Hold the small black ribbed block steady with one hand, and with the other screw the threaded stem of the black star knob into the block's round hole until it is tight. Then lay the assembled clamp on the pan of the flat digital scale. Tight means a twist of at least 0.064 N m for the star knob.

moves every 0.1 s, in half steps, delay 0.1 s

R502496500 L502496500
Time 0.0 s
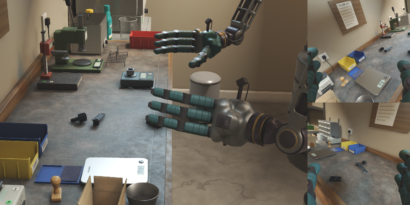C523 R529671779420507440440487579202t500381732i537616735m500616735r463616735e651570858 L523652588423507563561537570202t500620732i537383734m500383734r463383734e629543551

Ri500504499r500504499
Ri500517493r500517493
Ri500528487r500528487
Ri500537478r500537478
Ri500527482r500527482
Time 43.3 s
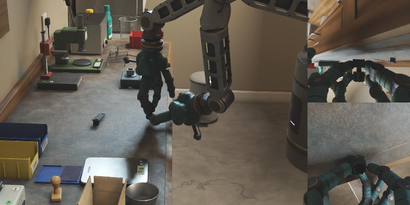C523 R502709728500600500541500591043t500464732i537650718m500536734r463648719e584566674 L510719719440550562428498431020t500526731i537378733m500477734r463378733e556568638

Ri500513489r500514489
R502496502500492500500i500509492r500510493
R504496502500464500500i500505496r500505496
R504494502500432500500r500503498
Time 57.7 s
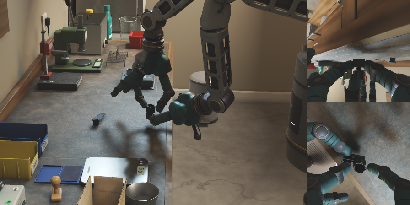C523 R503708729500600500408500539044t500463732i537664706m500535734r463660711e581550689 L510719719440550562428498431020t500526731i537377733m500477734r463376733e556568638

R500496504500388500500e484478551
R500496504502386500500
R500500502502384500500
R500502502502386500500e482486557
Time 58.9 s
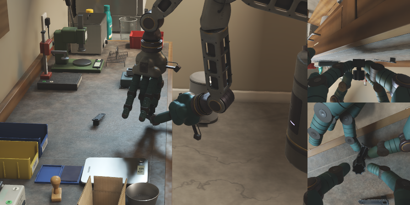C523 R502710730500600500459500409044t500463732i537664707m500535734r463660711e577541710 L510719719440550562428498431020t500526731i537377733m500477734r463376733e556568638

hold
Rt500505500m500495500r500505496
Rt500510500m500490500
R504498500t500507500m500493500
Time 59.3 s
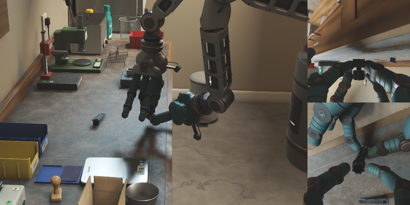C523 R502710729500600500459500409040t500465732i537664707m500533734r463662709e577541710 L510719719440550562428498431020t500526731i537377733m500477734r463376733e556568638

Rt500503500i500499501m500496499r500500499
Rt500506498i500495505m500491497r500495504
Rt500505498i500489509m500492497r500490508
Rt500504499i500489509m500494499r500490508
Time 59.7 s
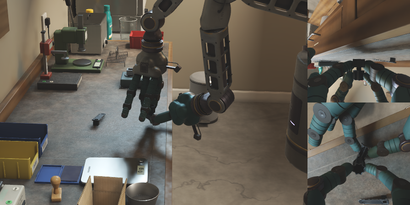C523 R502710729500600500459500409028t500471731i537659711m500526734r463659711e577541710 L510719719440550562428498431020t500526731i537377733m500477734r463376733e556568638

R502496502t500504499i500490508m500494498r500490508
Ri500490507r500490507
Ri500489507m500493498r500489507
R502496500500514500500t500505499i500489507r500489507
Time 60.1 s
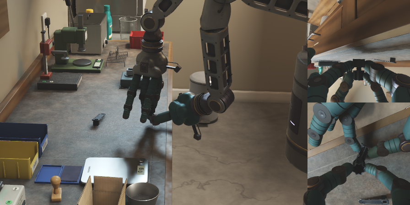C523 R502710730500600500459500409027t500471731i537645721m500526734r463646720e577541710 L510719719440550562428498431020t500526731i537377733m500477734r463376733e556568638

R504496500500546500500i500489507m500492498r500489507
R504498500500578500500i500489506m500491497r500489506e501526458
R506498502500602500500t500506498m500490497r500489506
R506498500500614500500t500507497i500495503m500488496r500490505e502540438
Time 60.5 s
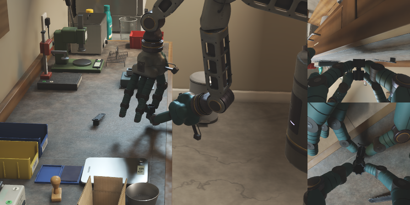C523 R502710730500600500428500431027t500471732i537634728m500526734r463634728e578544703 L510719719440550562428498431020t500526731i537377733m500477734r463376733e556568638

R506498500500618500500t500508497i500494502m500487496r500492504
R506498498500616500500t500509497i500495502m500485495e504546440 Li500499500m500510497
R506500498498614500500
R504498498498610500500i500497501e502548450 Lt500492497m500511496
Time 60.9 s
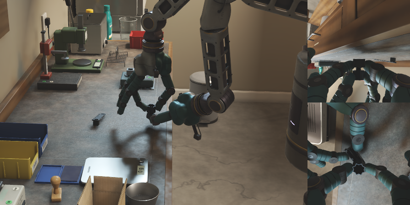C523 R503710729499600501400499508026t500472731i537627731m500526734r463625732e581550691 L510719719440550562427498431020t500526731i537376733m500478734r463376733e556568638

R504498498498608500500 Lt500490497m500514495r500499499
R504498496500606498500 Lt500489496m500517494
R504500498500606498500e503546464 Lt500487495m500520492
R502500498498604500500 Lt500485494m500524491
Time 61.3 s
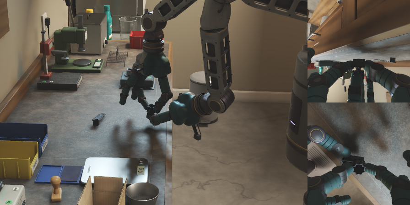C523 R503710729500600501444500583026t500472731i537624732m500526734r463625732e582558681 L510719719440550562427498431019t500526731i537375733m500478734r463376732e556568637

R502500498498602502500e502544470 Lt500484494m500525490
R502498498498602500500
R504498498500596500500 Lm500524490
R502498498500588500500e499534482 Lt500486495i500501500m500521492r500501501
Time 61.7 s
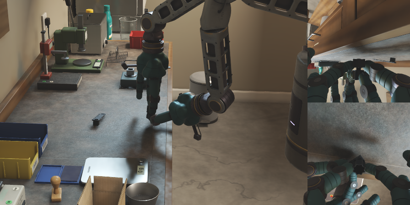C523 R503710728500600500514500599026t500472731i537624732m500526734r463625732e583565676 L510719719440550562428498431019t500525731i537376733m500478734r463375732e556568637

R502500500500562502500 Lt500485494m500524490
R502500500500528500500
hold
R504498500500498500500
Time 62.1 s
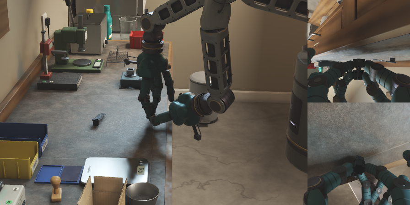C523 R503710728500600500542500591026t500472731i537624732m500526734r463625732e584568673 L510719719440550562428498431019t500525731i537377733m500478734r463376733e556568637

R504498502
Rt500506498m500490497
Rt500502499m500497499
Rt500499500m500501500
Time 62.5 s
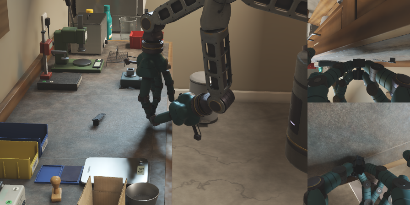C523 R503710728500600500542500591026t500472731i537624732m500526734r463625732e584568673 L510719719440550562428498431019t500525731i537377733m500478734r463376733e556568637

Rt500498500m500501500
Rt500498500m500501500
Rt500497500m500502500
Rt500493500i500509496m500506499r500509496 Lt500487495m500521492
Ri500524487m500506500r500522488 Lt500492497i500501500m500513495r500502500
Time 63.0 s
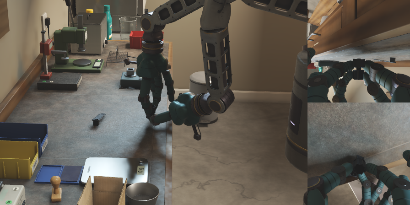C523 R503710728500600500541500591033t500469731i537624732m500530735r463625732e584568673 L510719719440550562428498431019t500525731i537377733m500478734r463376733e556568638

Ri500527485r500522487 Lt500494498m500510497r500501500
Rt500497501i500524484r500521486
Ri500517487r500519486 Li500499500r500499500
Ri500512490r500515489 Lm500511496r500499500
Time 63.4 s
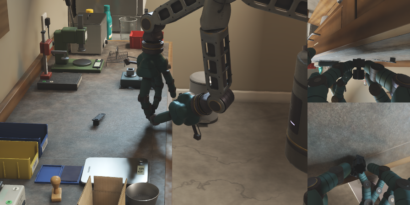C523 R503710728500600500541499591043t500463732i537654715m500535734r463651717e584568673 L510719719440550562428498431020t500526731i537378733m500477734r463378733e556568638

R502496500500492500500r500510492
R502494502500464500500e493496512
R504492502498432500500
R504490502498410500500i500501499e490476525
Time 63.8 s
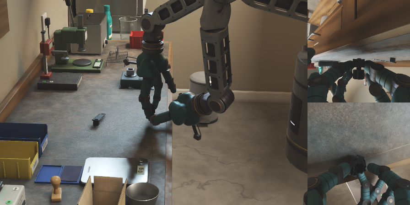C523 R503710728500600501525499597044t500462732i537663708m500535734r463664707e584565675 L510719719440550562428498431020t500526731i537377733m500477734r463377733e556568638

R504488504500402500500e490474527
R504490502500398500500e490476527
R504494504500394500500e487474535
R504496504500394500500
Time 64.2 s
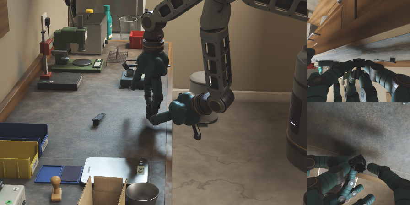C523 R503709729500600500455500589044t500462732i537664707m500535734r463664707e583558681 L510719719440550562428498431020t500526731i537377733m500477734r463377733e556568638

R502494504500394500500e485474543
R502494504502394500500
R502496504502392498500
R500496504502390498500e485480547
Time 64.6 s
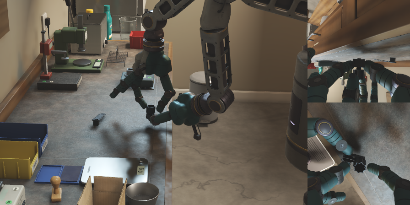C523 R503709729500600500402500522044t500462732i537664707m500535734r463664707e581550690 L510719719440550562428498431020t500526731i537377733m500477734r463377733e556568638

R498496504500388500500
R500496502500386500500e484480551
R500500502500384500500
R500502500500390500500e484490551
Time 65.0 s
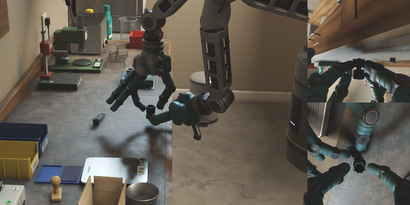C523 R503709730500600500413500451044t500462732i537664707m500535734r463664707e578544702 L510719719440550562428498431020t500526731i537377733m500477734r463377733e556568638

R498502502500404502500
R500500500500428502500
R502498500500462502500
hold
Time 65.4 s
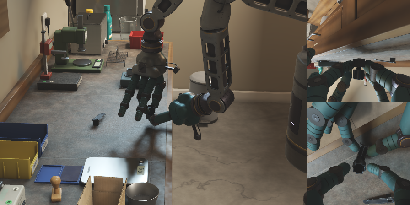C523 R502710730500600500460500408044t500462732i537664707m500535734r463664707e577541710 L510719719440550562428498431020t500526731i537377733m500477734r463377733e556568638

R504498500500502500500
R502496500
hold
Rt500502500m500498500
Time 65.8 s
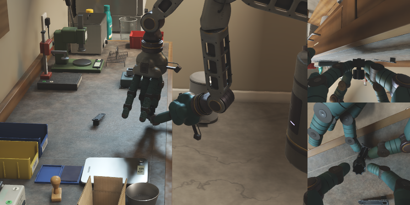C523 R502710730500600500460500408044t500462732i537664707m500535734r463664707e577541710 L510719719440550562428498431020t500526731i537377733m500477734r463377733e556568638

Rt500508500m500493500
Rt500512500m500488500
Rt500503499i500499501m500497499r500499501
R500498500500502500500t500501500i500501500m500499500r500500499
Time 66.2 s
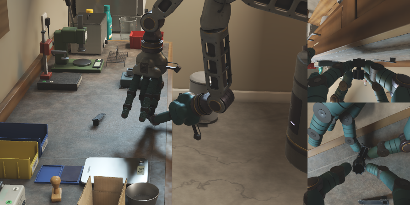C523 R502710730500600500459500409029t500470732i537664707m500528735r463664707e577541710 L510719719440550562428498431020t500526731i537377733m500477734r463377733e556568638

R502498500500528500500t500503499i500500501m500496499r500499500
R504498502500560500500t500507498i500493506m500490497r500495504e499522464
R506498500500590500500t500508498i500490509m500489497r500490508
R506498500500606500500t500508498i500490508m500488497r500490508e504536442
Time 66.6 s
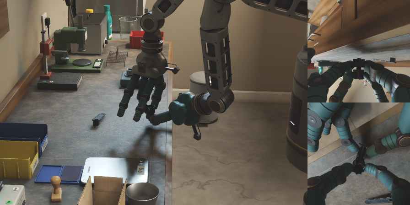C523 R502710730500600500436500423028t500471732i537660710m500527734r463661709e578543704 L510719719440550562428498431020t500526731i537377733m500477734r463377733e556568638

R506498500500616500500t500508497i500490508m500487496r500490508
R506498500500618500500t500509497i500490508m500486495r500490507e504544440
R506498500500614500500t500510497i500489507m500484495r500489507
R506498498500612500500i500490507r500489507e504546448
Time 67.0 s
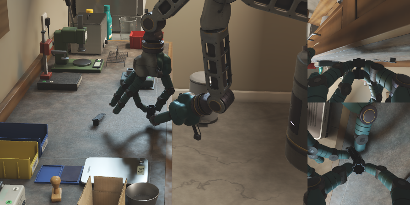C523 R503710730500600500400500496026t500472731i537648720m500526734r463648719e580550692 L510719719440550562427498431020t500526731i537377733m500477734r463377733e556568638

R506500498498610500500i500493505r500489506
R504500498498606500500i500492505r500489506e501548458 Lt500493497i500499499m500513495r500499499
R504498498498604500500t500509497i500497502m500484494r500489506 Lt500490497m500516494
R504498496500604498500i500501499r500491505 Lt500488496m500519493
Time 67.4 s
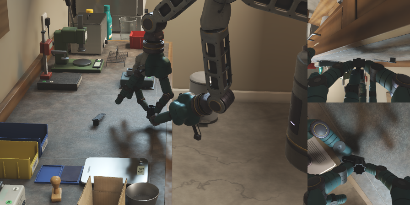C523 R503710729500600500427500569026t500473731i537637727m500527734r463634727e582557682 L510719719440550562427498431020t500526731i537376732m500478734r463376732e556568638

R502498496500606500500i500500499r500492504e502544468 Lt500485494m500523490
R502500498500604500500 Lt500484493m500526489
R502500498498600502500i500496502e500542476 Lt500484494
R502500498498592502500i500493503r500498501
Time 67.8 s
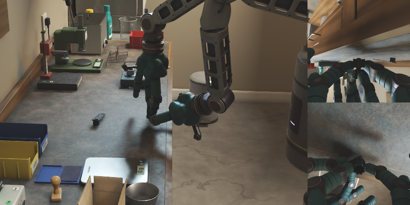C523 R503710728500600500504500600026t500473731i537636727m500527734r463625731e583565676 L510719719440550562428498431019t500525731i537376732m500478734r463376732e556568638

R502500498500580500500 Lt500484494
R502500500500548500500i500494503
Ri500494503
R504498502500500500500
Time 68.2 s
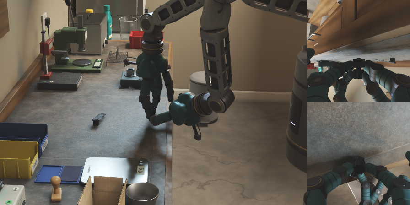C523 R503711728500600500542500591026t500473731i537629730m500527734r463624732e584568674 L510719719440550562428498431019t500525731i537376732m500478734r463376732e556568637

R504498500500498500500
hold
hold
Rt500504498m500492497
Rt500500501m500499500
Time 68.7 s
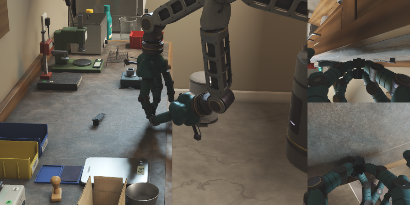C523 R503711728500600500541500591026t500473731i537625732m500527734r463624732e584568674 L510719719440550562428498431019t500525731i537376732m500478734r463376732e556568637

Rt500499500m500501500
Rt500498500m500501500
Rt500498500m500501500
Rt500497500m500502500
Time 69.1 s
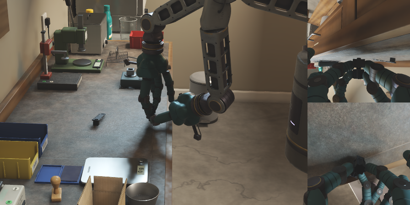C523 R503711728500600500541500591031t500471732i537625732m500530735r463624732e584568674 L510719719440550562428498431019t500525731i537376732m500478734r463376732e556568638

Rt500492500i500516491m500506499r500517492 Lt500486495i500501501m500523491r500501501
Ri500522488m500507499r500522488 Lt500491497i500503501m500515495r500502501
Ri500526485m500505500r500526484 Lt500494498i500502501m500511496
Ri500521485m500501500r500521486
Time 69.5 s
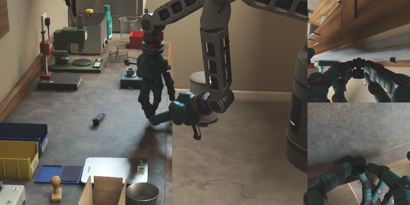C523 R503711728500600500541500591044t500464732i537647721m500536734r463644721e584568674 L510719719440550562428498431020t500525731i537378733m500477734r463377733e556568638

Ri500515488r500516488 Lt500494498i500499500m500511496r500499500
Ri500506495r500511491
R502496502500482500500i500507494m500499500r500507494e496506504
R504492502500450500500i500506494
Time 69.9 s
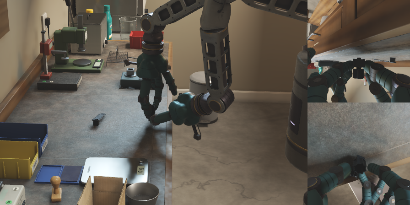C523 R503711728500600500540500592044t500463732i537656714m500536734r463661709e584568674 L510719719440550562428498431020t500526731i537377733m500477734r463376732e556568638

R504490502500422500500i500506494e493482520
R504488504500406500500e490476525
R504492504500400500500t500499500i500511491e488476529
R502492504500396500500e488474533
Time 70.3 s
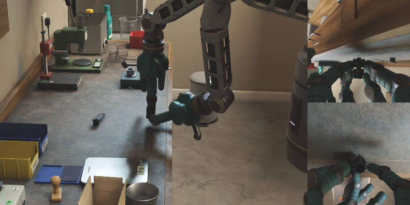C523 R503710728500600500484500599044t500463732i537657713m500535734r463664706e583561678 L510719719440550562428498431020t500526731i537377733m500477734r463376732e556568638

R502492504500394498500i500507494e485474537
R502494504500394498500i500506494e485476539
R502496504500394500500i500506495
R502496504500394500500i500503497e485476545
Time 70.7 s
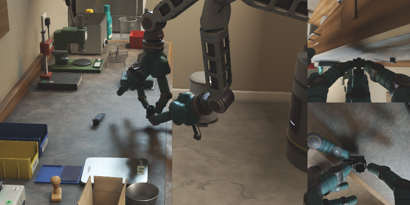C523 R503710729500600500414500552044t500462732i537661710m500535734r463664707e581554686 L510719719440550562428498431020t500526731i537377733m500477734r463376732e556568638

R500494504500392500500i500505495
R500496502502388500500i500504496e485480545
R500496502502386500500
R500498502500384500500i500505495e484484551
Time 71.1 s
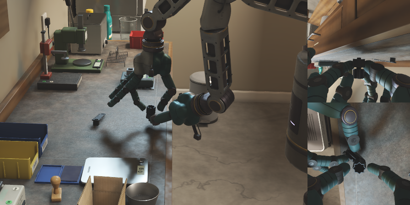C523 R503710729500600500401500483045t500462732i537661710m500535734r463664707e579547696 L510719719440550562428498431020t500526731i537377733m500477734r463376732e556568638

R498500502500386500500
R500504502500394500500
R500502500502410500500
R500500500500442502500
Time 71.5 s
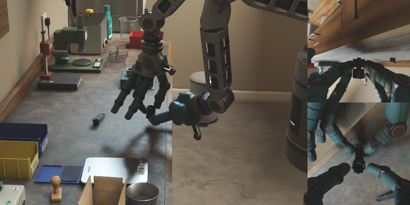C523 R502711730501600500450501413045t500462732i537661710m500535734r463664707e577543708 L510719719440550562428498431020t500526731i537377733m500477734r463376732e556568638

R502498498500476502500
hold
hold
hold
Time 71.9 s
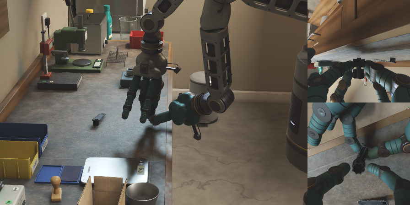C523 R502711730500600500460500408045t500462732i537661710m500535734r463664707e577542710 L510719719440550562428498431020t500526731i537377733m500477734r463376732e556568638

Rt500503500i500503497m500497500
Rt500509500m500491500
Rt500511500m500489500
R502496502t500501500m500498500
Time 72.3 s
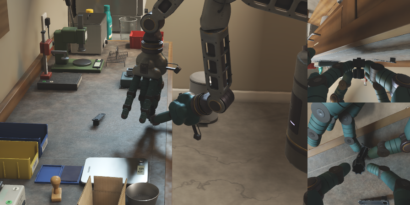C523 R502711730500600500459500409031t500469732i537659711m500528734r463664707e577542710 L510719719440550562428498431020t500526731i537377733m500477734r463376732e556568638

Rt500504499i500502498m500493498r500496504
Rt500507498i500496503m500488496r500490508
Rt500509497i500491507m500487495r500490508
Rt500509497i500490507m500487495r500490508
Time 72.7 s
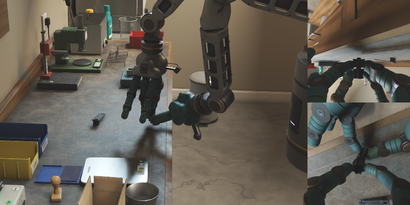C523 R502711730500600500459500409027t500470731i537654716m500526734r463658712e577542710 L510719719440550562428498431020t500526731i537377733m500477734r463376732e556568638

Ri500494505r500490507
Ri500498501m500486496r500490507
R502496500500510500500i500501499r500489507e495514490
R504498502500540500500t500509497i500498501r500489507e498520474
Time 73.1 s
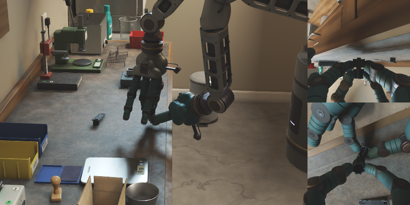C523 R502711730500600500459500409027t500471731i537643723m500526734r463646721e577542709 L510719719440550562428498431020t500526731i537377733m500477734r463376732e556568638

R506498502500572500500i500494504m500485495r500489506
R506498502500598500500i500493504r500489506e502532448
R506498500500612500500r500490505
R506498500500616500500r500491504e504544438
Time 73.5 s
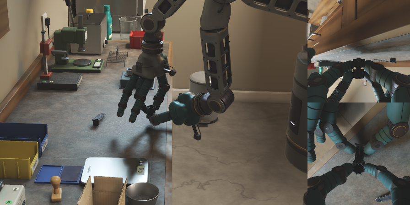C523 R502711730500600500417500444026t500471731i537637727m500526734r463633728e578546699 L510719719440550562427498431020t500526731i537377733m500477734r463376732e556568638

R506500500500616498500i500496502r500493503
R506498498500614498500e504546446 Li500499499
R506498498500612500500e504544450 Lm500510497
R506498498500608500500i500496501 Lt500492497m500513496
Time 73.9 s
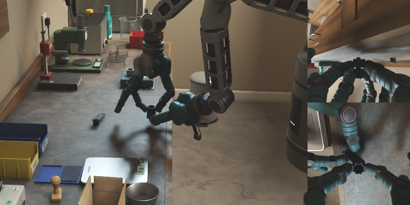C523 R503711730500600501406500534026t500471731i537633729m500526734r463625732e580553688 L510719719440550562427498431020t500526731i537376732m500477734r463376732e556568637

R506500498498606500500e503546462 Lt500489496m500517494
R504500498498606500500i500496501 Lt500487495m500520492
R504500496498606500500i500494502 Lt500485494m500523491
R502498496500604500500e502542470 Lt500484494m500525490
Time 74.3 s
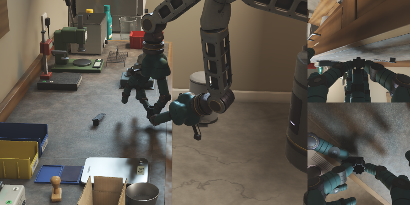C523 R503711729500600500449500586026t500471731i537628730m500526734r463625732e582560680 L510719719440550562427498431019t500525731i537376732m500478734r463376732e556568637

R502498496500602500500
R502500498500596500500e502542474 Lt500484494
R502500498498590502500
R502500500498568502500e496514498
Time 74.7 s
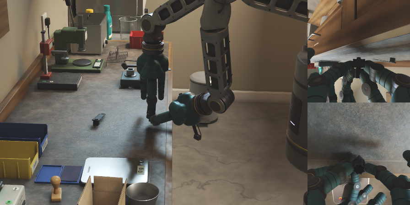C523 R503711728500600500526500597026t500471731i537624732m500526734r463625732e584567674 L510719719440550562428498431019t500525731i537376732m500478734r463376732e556568637

R502498500500534500500
R502498500500508500500
hold
R504498500
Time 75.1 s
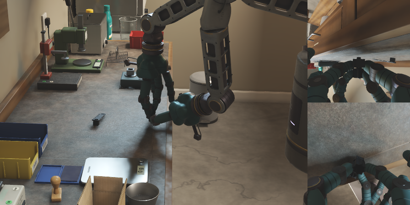C523 R503711728500600500542500591026t500471731i537624732m500526734r463625732e583567674 L510719719440550562428498431019t500525731i537376732m500478734r463376732e556568637

Rt500507498m500488496
Rt500503499m500495498
Rt500499500m500501500
Rm500501500
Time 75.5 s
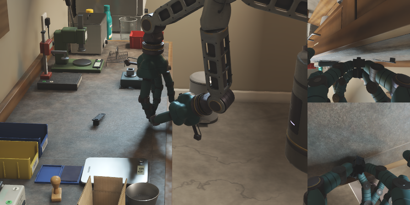C523 R503711728500600500541500591027t500471731i537624732m500527734r463625732e584567674 L510719719440550562428498431019t500525731i537376732m500478734r463376732e556568637

Rt500498500m500501500
Rt500497500m500501500
Rt500494500i500507497m500505500r500507497
Rt500493501i500520489m500506500r500521489 Lt500489496i500501501m500518493r500501500
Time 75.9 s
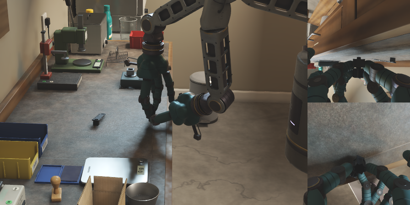C523 R503712728500600500541500591034t500468731i537625731m500530735r463626732e584567674 L510719719440550562428498431019t500525731i537376732m500478734r463376732e556568638

Ri500522488m500506500r500527485 Lt500494498i500502501m500510497r500502501
Ri500522487m500503500r500524485 Li500501501r500501500
Ri500517489r500518486
Ri500515489m500499500r500512490 Lt500494498r500499499
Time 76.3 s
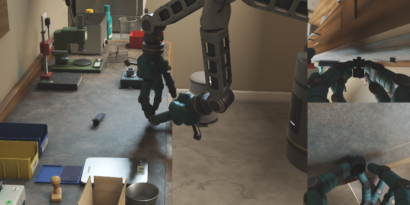C523 R503712728500600500541500591044t500463732i537652716m500536735r463655714e584567674 L510719719440550562428498431020t500525731i537377733m500477735r463378733e556568638

R502496502500496500500i500511491r500508493
R502494502500470500500i500507494r500505496
R504492502500438500500
R504490502500412500500i500502498r500501499e490474527
